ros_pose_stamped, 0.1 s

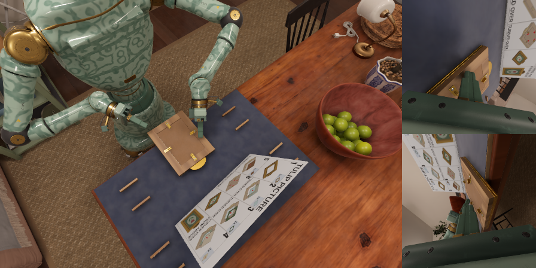R 390 -79 81, 86 45 -24, -22 -11 -97, 0. L 558 88 49, 59 -43 -68, 54 -41 73, 0. Base. Camera 833 -159 886, -30 27 -91, 63 77 2
right_pose: {position: {x: 0.3905, y: -0.0791, z: 0.0812}, orientation: {x: -0.673, y: 0.411, z: -0.317, w: 0.528}}
right_gripper: {position: 0.0000}
left_pose: {position: {x: 0.5581, y: 0.0877, z: 0.0489}, orientation: {x: 0.820, y: 0.411, z: 0.182, w: 0.355}}
left_gripper: {position: 0.0000}
base: {forward: 0.0000, left: 0.0000, turn_left: 0.000}

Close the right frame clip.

right_pose: {position: {x: 0.3908, y: -0.0788, z: 0.0805}, orientation: {x: -0.672, y: 0.411, z: -0.316, w: 0.528}}
right_gripper: {position: 0.0002}
left_pose: {position: {x: 0.5559, y: 0.0875, z: 0.0440}, orientation: {x: 0.822, y: 0.411, z: 0.178, w: 0.351}}
